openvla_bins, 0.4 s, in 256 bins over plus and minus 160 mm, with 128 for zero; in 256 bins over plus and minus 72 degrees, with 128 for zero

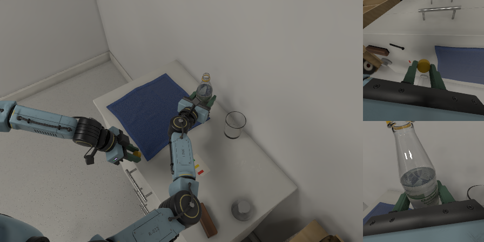R 94 -100 1109, 50 -61 61, 86 42 -28, 58. L -158 116 980, 55 39 73, -28 -74 61, 31. Camera 1006, 1 -55 -83

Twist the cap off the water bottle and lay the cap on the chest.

128 128 128 128 128 128 127 160 166 175 135 115 118 61
